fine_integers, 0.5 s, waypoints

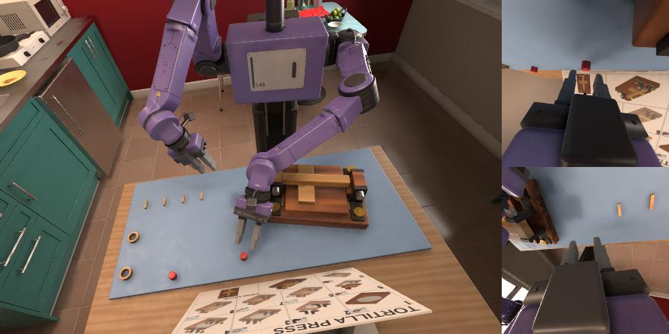R 462 -233 153, -7 35 -93, -3 -94 -35, 32. L 665 -116 58, 66 -27 -70, 38 93 0, 35. Base. Camera 950 -41 709, -65 -8 -76, -1 100 -9
46209,-23327,15274,-27787,278,1089,3160,66524,-11634,5822,4533,23129,-1877,3490,0,0,0

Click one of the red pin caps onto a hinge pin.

46224,-23300,15289,-27787,279,1087,3160,69154,-12629,3223,4549,23217,-1863,3490,-2,-1,-1
